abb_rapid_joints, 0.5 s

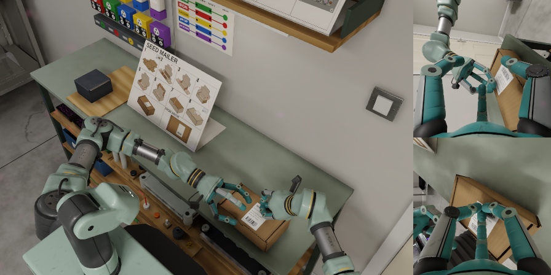R joints 67 34 -70 93 -111 72 -47, 559 -38 80, 13 63 -77, -16 -75 -64, 0, tips 0 -9 145, 6 4 146, -7 3 146. L joints 72 46 -98 110 -14 16 112, 465 -8 133, 13 -97 -21, -65 7 -76, 74, tips 0 46 146, 39 -22 147, -39 -22 147. Torso joints 328. Base. Camera -74 -349 1106, 52 46 -72, 67 -75 0
T_ROB_R: MoveAbsJ [67.3,33.6,-70.0,92.5,-111.4,72.0,-47.0], vmax, fine, tool0;
T_ROB_R: g_MoveTo 0.0;
T_ROB_R: Set_thumb [0.0,-9.2,145.3];
T_ROB_R: Set_index [6.2,4.1,145.8];
T_ROB_R: Set_middle [-6.7,3.1,146.1];
T_ROB_L: MoveAbsJ [72.4,45.6,-98.1,110.1,-13.6,16.3,111.7], vmax, fine, tool0;
T_ROB_L: g_MoveTo 74.4;
T_ROB_L: Set_thumb [0.0,46.4,146.3];
T_ROB_L: Set_index [38.5,-22.3,146.8];
T_ROB_L: Set_middle [-38.7,-22.3,146.6];
Set_torso [328.4];
Set_base [0.0,0.0,0.0];

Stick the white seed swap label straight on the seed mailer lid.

T_ROB_R: MoveAbsJ [65.1,35.8,-70.2,97.8,-113.8,70.2,-42.8], vmax, fine, tool0;
T_ROB_R: g_MoveTo 2.6;
T_ROB_R: Set_thumb [0.0,-11.1,146.3];
T_ROB_R: Set_index [7.2,6.4,146.8];
T_ROB_R: Set_middle [-5.7,4.2,147.1];
T_ROB_L: MoveAbsJ [82.3,61.0,-101.7,117.2,-15.6,27.4,112.9], vmax, fine, tool0;
T_ROB_L: g_MoveTo 120.7;
T_ROB_L: Set_thumb [0.0,68.4,146.3];
T_ROB_L: Set_index [59.1,-34.2,146.7];
T_ROB_L: Set_middle [-59.3,-34.4,146.5];
Set_base [-0.1,-0.2,0.0];
